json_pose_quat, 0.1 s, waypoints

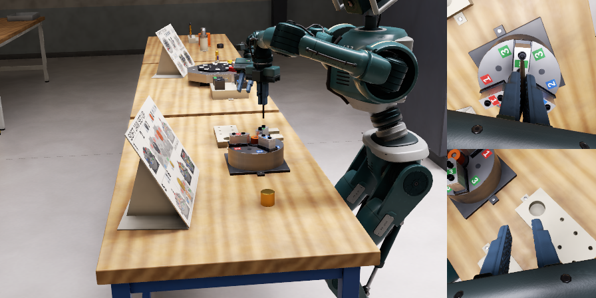R 402 -302 199, 31 55 -77, 86 -50 -1, 26. L 366 -82 205, 0 0 -100, -78 62 0, 6. Base. Camera 671 1836 692, -8 -94 -32, -100 9 -2
{"right": {"position": [0.402, -0.302, 0.199], "rotation": [0.171, -0.818, -0.467, -0.289], "gripper": 0.026}, "left": {"position": [0.366, -0.082, 0.205], "rotation": [0.001, 0.435, -0.900, 0.001], "gripper": 0.006}, "base": [0.000, 0.000, 0.000]}

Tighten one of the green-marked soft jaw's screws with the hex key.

{"right": {"position": [0.402, -0.301, 0.200], "rotation": [0.168, -0.819, -0.465, -0.291]}, "left": {"position": [0.363, -0.081, 0.206], "rotation": [0.001, 0.650, -0.760, 0.001], "gripper": 0.000}}
